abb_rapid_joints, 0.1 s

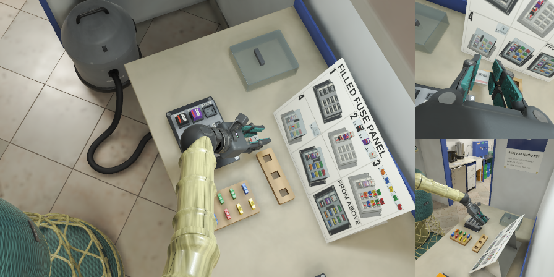R joints 135 21 43 111 65 52 105, 839 -56 137, 76 -7 -65, -9 -100 -1, 27. Torso joints 535. Camera 495 -359 1297, 18 29 -94, 88 -47 2
MoveAbsJ [135.3,21.0,43.1,111.0,64.6,51.5,105.2], vmax, fine, tool0;
g_MoveTo 26.6;
Set_torso [535.2];

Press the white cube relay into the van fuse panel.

MoveAbsJ [134.7,16.6,45.8,110.7,66.3,53.9,108.0], vmax, fine, tool0;
g_MoveTo 0.8;
